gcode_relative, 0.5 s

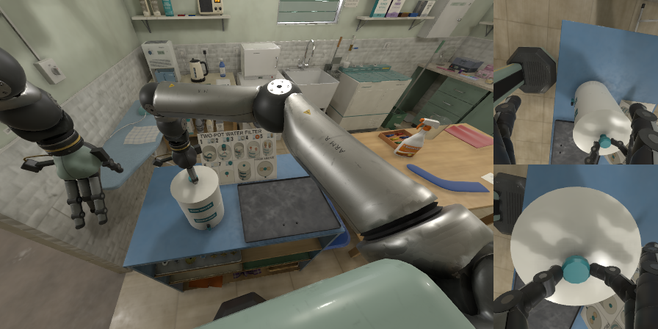R 574 67 1136, 1 -1 -100, 97 26 0, 28, tips 0 -23 144, 23 84 143, 0 23 146, -23 82 144. L 486 265 1252, 0 0 -100, 100 -6 0, 126, tips 0 75 145, 23 -103 129, 0 -74 147, -23 -103 129. Base. Head -16 46. Camera 133 -20 1620, 67 -19 -72, -27 -96 0

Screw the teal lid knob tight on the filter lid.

T1 G91 G1 X0.8 Y-0.3 Z2.8 A0.0 B0.0 C-0.4 S15.0
T1 M100 (thumb) 0.0 -27.4 13.6
T1 M100 (index) 0.0 -2.8 2.7
T1 M100 (middle) 0.0 41.8 25.6
